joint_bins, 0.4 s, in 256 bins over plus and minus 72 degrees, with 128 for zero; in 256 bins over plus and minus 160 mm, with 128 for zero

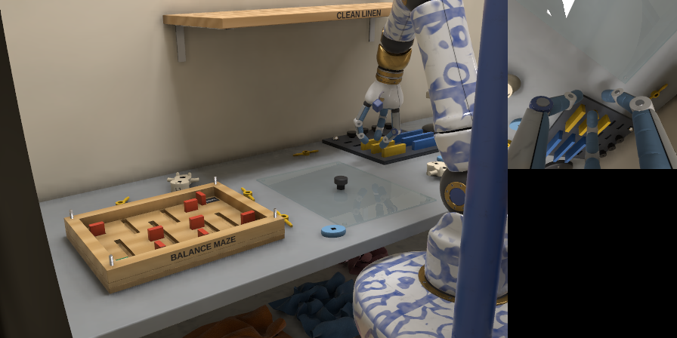R joints -5 18 -41 102 22 56 -49, 485 -196 73, 20 2 -98, 98 8 20, 33, tips 0 -25 147, 21 12 146, -21 12 146. Torso joints 374. Base. Camera -449 739 433, 81 -50 -32, -54 -84 -3

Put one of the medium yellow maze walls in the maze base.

146 148 129 105 138 139 126 58 128 128 128 128 128 128 128 128 128 128 128 128 128
